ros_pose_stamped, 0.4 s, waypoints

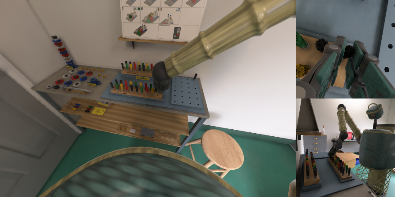R 605 58 74, 55 3 -84, 5 -100 0, 13. Base. Camera 127 20 487, 66 17 -73, 25 -97 0
pose: {position: {x: 0.6048, y: 0.0580, z: 0.0740}, orientation: {x: -0.958, y: -0.022, z: -0.287, w: 0.008}}
gripper: {position: 0.0128}
base: {forward: 0.0000, left: 0.0000, turn_left: 0.000}

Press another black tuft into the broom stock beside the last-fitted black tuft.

pose: {position: {x: 0.6050, y: 0.0578, z: 0.0630}, orientation: {x: -0.957, y: -0.023, z: -0.288, w: 0.008}}
gripper: {position: 0.0000}
